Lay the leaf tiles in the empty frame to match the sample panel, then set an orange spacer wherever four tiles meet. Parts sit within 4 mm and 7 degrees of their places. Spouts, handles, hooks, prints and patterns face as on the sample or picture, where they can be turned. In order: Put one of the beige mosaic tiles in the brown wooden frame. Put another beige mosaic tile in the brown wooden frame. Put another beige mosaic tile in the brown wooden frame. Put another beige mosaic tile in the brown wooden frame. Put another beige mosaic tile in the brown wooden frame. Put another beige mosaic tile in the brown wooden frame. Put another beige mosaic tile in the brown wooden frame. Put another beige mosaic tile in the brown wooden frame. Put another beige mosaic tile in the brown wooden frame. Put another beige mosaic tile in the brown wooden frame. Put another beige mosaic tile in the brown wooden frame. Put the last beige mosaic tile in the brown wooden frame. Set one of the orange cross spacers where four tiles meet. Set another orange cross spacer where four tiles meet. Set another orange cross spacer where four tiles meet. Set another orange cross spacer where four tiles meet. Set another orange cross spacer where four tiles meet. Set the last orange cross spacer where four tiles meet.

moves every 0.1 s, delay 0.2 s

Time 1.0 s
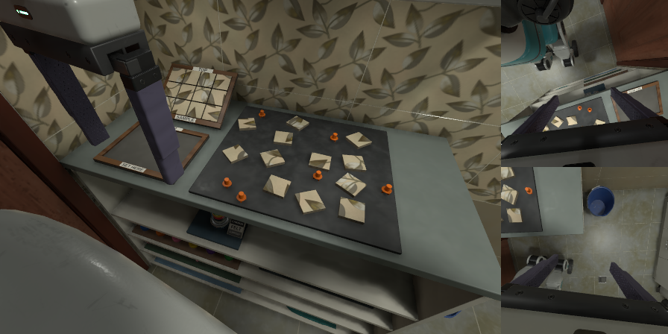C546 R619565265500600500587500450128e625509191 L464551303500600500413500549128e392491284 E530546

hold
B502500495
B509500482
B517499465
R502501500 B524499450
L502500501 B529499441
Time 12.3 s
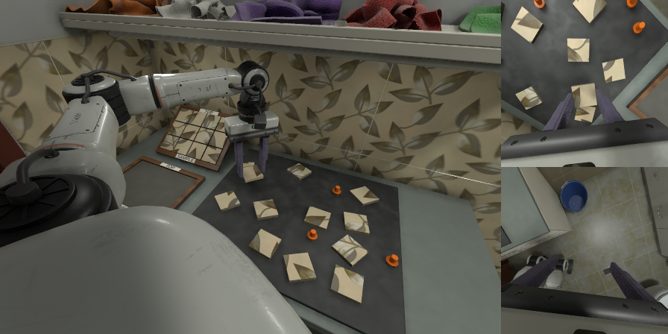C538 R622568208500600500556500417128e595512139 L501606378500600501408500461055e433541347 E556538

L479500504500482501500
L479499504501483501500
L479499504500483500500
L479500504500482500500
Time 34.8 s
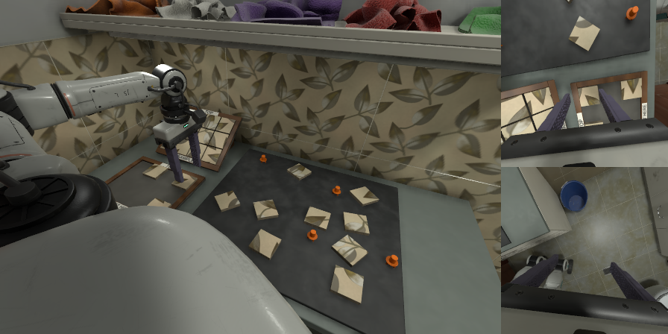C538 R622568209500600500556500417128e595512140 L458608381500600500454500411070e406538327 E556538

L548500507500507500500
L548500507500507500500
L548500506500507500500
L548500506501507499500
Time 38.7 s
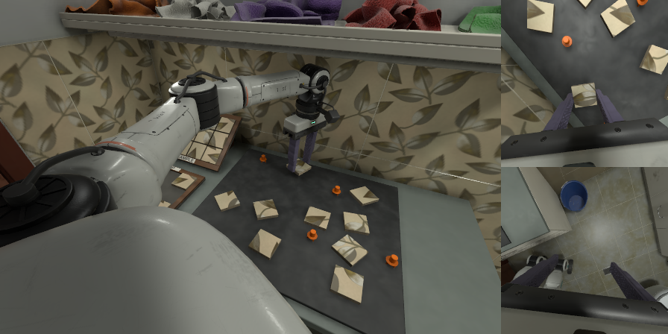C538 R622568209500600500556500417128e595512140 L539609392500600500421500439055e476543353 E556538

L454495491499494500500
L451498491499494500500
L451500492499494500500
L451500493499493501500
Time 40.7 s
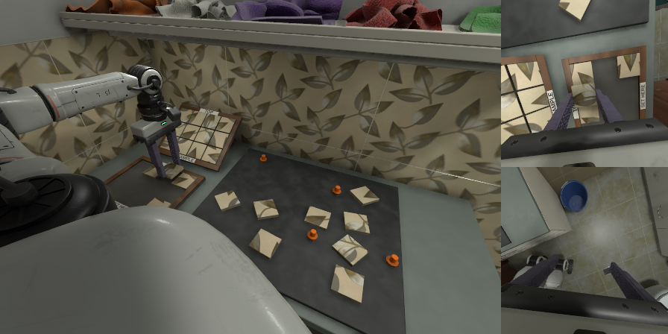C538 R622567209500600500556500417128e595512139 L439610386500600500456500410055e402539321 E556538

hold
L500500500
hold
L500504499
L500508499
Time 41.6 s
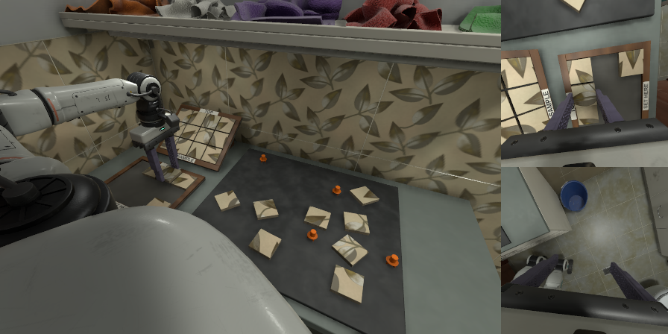C538 R622567208500600500556500417128e595512139 L437614386500600500457500410055e401539321 E556538

L500502501
L500501501500500500515
L500501500
hold
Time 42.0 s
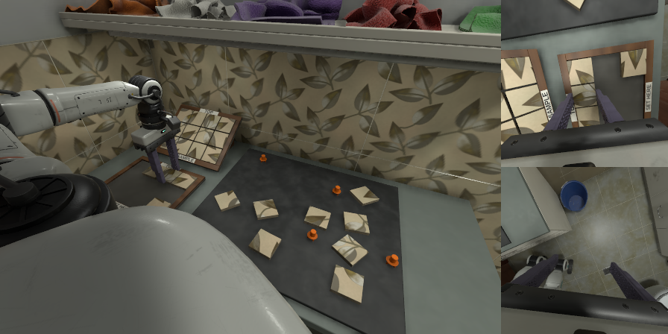C538 R622567208500600500556500417128e595512139 L437615386500600500457500410055e401539321 E556538

hold
hold
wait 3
L500492500
L501484500
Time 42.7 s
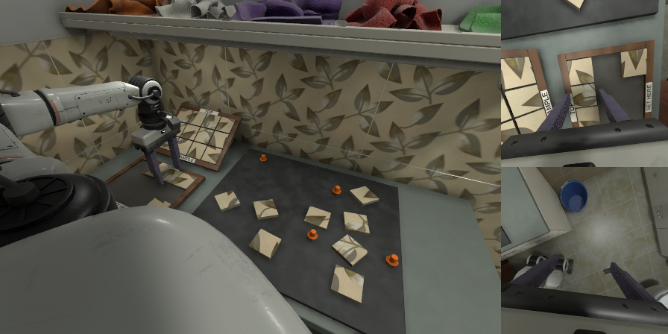C538 R622567208500600500556500417128e595512140 L437616386500600500457500410070e401539321 E556538

L505482497500502500500
L511484493500505500500
L522489488500509500500
L532494483500513500500e501503502
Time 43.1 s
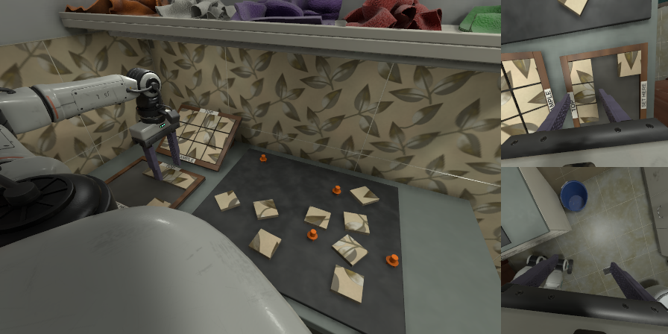C538 R622567208500600500556500417128e595512140 L438610386500600500456500410070e401538321 E556538

L537497479500515500500
L539499478500516500500
L540500478499516500500
L540500478499516499500
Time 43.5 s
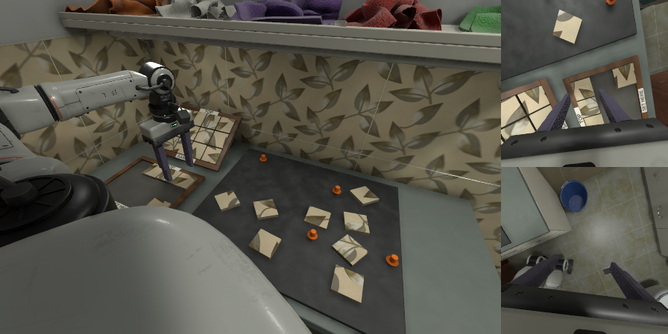C538 R622567208500600500556500417128e595512140 L451607379500600501440500420070e402538322 E556538

L540501477500516499500
L539502478500516499500
L538503479499516499500
L535505481499514500500
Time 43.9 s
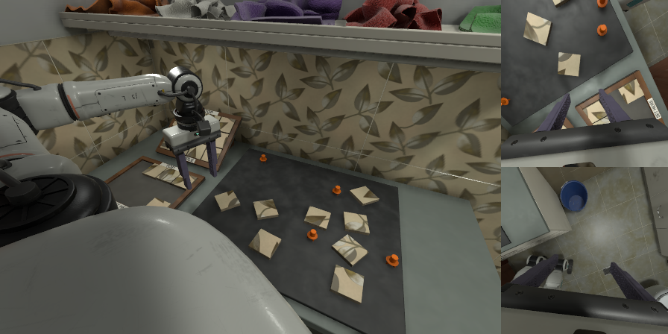C538 R622567208500600500556500417128e595512140 L469607369500600501422500437070e406538327 E556538

L525506486500510500500
L514505491500506499500
L506503496
hold
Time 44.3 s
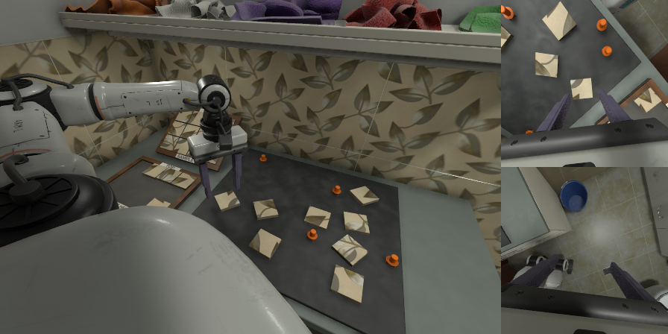C538 R622567208500600500556500417128e594512139 L484609361500600501411500455070e413538334 E556538

L500500500500500500500
hold
L500501500
L500506500
L500511500
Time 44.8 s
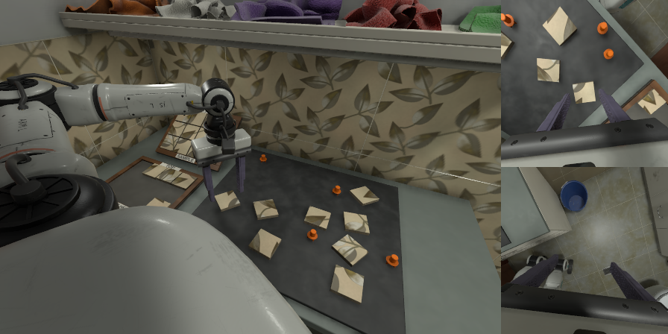C538 R622567209500600500556500417128e595512140 L485609360500600500410500457070e414539335 E556538

L500511501
L500509500
L500506500
L500503500500501500479
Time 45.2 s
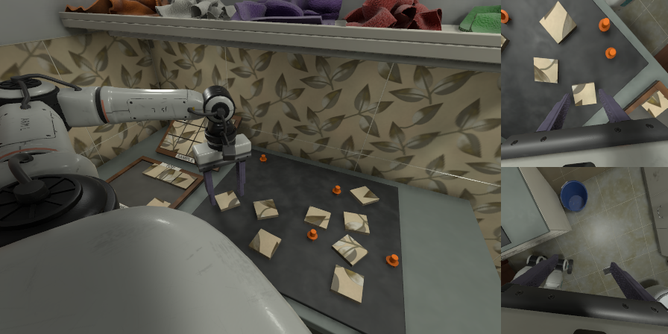C538 R622567208500600500556500417128e595512139 L485614360500600500410500457070e414539335 E556538

L500502500
hold
hold
L500500500
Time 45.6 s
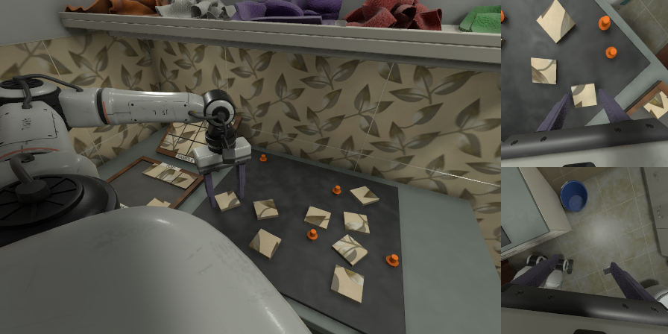C538 R622567208500600500556500417128e595512139 L485615360500600500409500458065e415539335 E556538

hold
L500500500500500500492
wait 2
L500492500
L500485500500499500500
L498482500500497500500
L494483501499495500500e495503497
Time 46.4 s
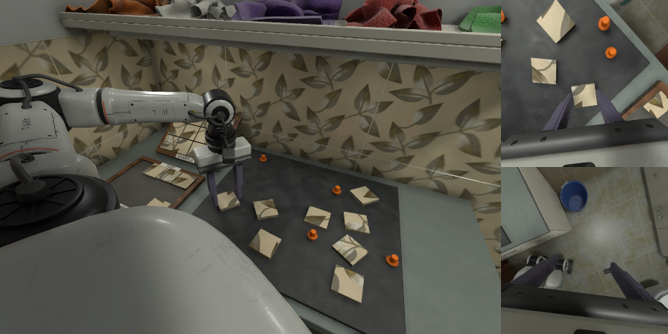C538 R622567208500600500556500417128e595512139 L485614360500600500409500458055e414538335 E556538

L488484501499491500500e492503494
L484486501500486500500e489501490
L481492501500484500500
L480498502500483500500
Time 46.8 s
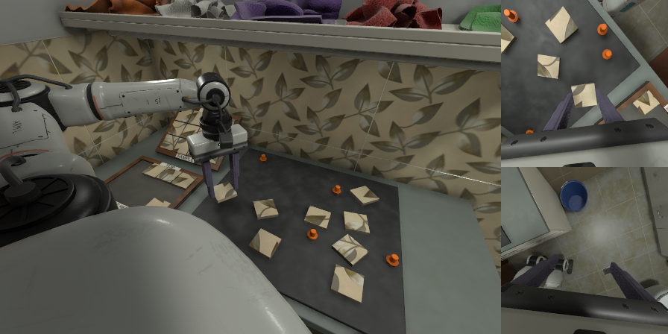C538 R622567208500600500556500417128e594512139 L482606360500600500413500450055e412539333 E556538

L480500502500482501500
L480499502500482501500
L480499502500483500500
L480500501500483500500
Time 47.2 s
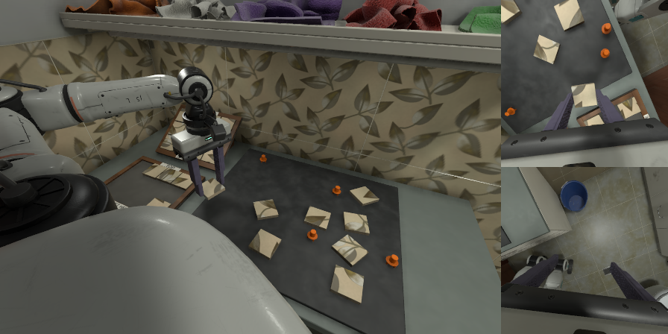C538 R622568208500600500556500417128e595512139 L474604361500600500430500429055e406539327 E556538

L480500501500483500500e489502486
L480500502500482500500e489504486
L480500502500482500500
L479500502500483501500
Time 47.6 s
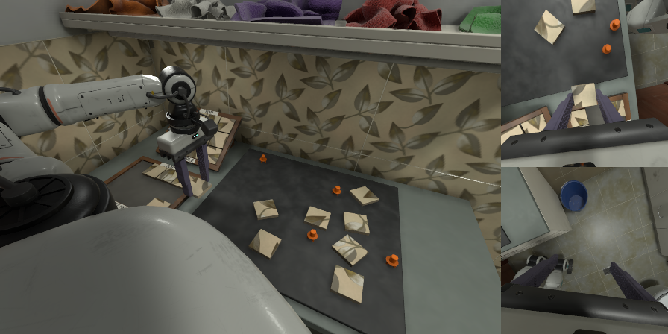C538 R622568208500600500556500417128e595512139 L465604361500600500451500413055e401539321 E556538

L479500502500483501500
L480500502500482500500
L480500502501482500500
L480500501501483500500
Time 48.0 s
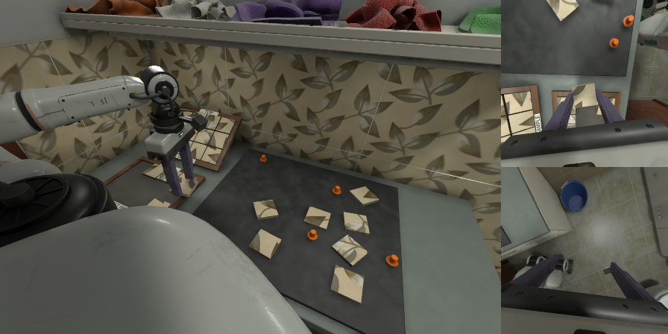C538 R622568209500600500556500417128e595512139 L456605362500600500477500403055e397539315 E556538

L480499501500483500500
L480499502500482500500e495501489
L480500502500482501500e496503491
L480500502500483501500
